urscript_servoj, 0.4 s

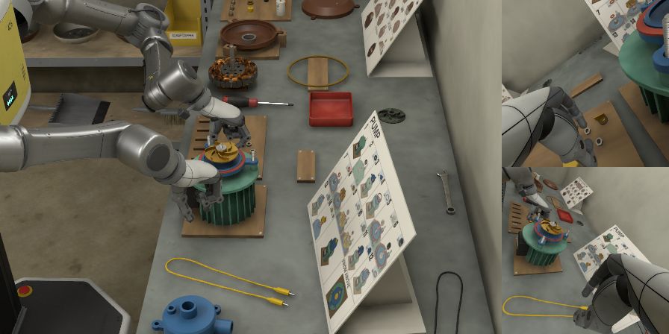R joints 94 91 -105 125 92 -30 6, 576 -326 225, 0 0 -100, 72 70 0, 13, tips 15 30 134, 16 71 135, 7 47 81, -11 43 72. L joints 44 44 -69 119 19 -89 89, 589 136 48, 0 0 -100, -99 -15 0, 9, tips 17 -32 122, 18 -69 124, 7 -47 80, -11 -43 72. Torso joints 722. Base. Camera 798 -1569 1246, -7 80 -59, 100 6 -4
servoj([1.6388, 1.5905, -1.8303, 2.1751, 1.6007, -0.5238, 0.1115]) # right
rq_move(222) # right
set_thumb([0.015, 0.030, 0.134]) # right
set_index([0.016, 0.071, 0.135]) # right
set_middle([0.007, 0.047, 0.081]) # right
set_ring([-0.011, 0.043, 0.072]) # right
servoj([0.7760, 0.7616, -1.1987, 2.0850, 0.3288, -1.5484, 1.5583]) # left
rq_move(232) # left
set_thumb([0.017, -0.032, 0.122]) # left
set_index([0.018, -0.069, 0.124]) # left
set_middle([0.007, -0.047, 0.080]) # left
set_ring([-0.011, -0.043, 0.072]) # left
set_torso([0.722])
set_base([0.000, 0.000, 0.0000])

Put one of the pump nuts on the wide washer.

rq_move(223) # right
set_index([0.016, 0.072, 0.135]) # right
set_middle([0.007, 0.047, 0.080]) # right
servoj([0.7597, 0.7326, -1.2044, 2.0537, 0.3027, -1.5720, 1.5960]) # left
set_thumb([0.016, -0.033, 0.122]) # left
set_middle([0.007, -0.047, 0.079]) # left
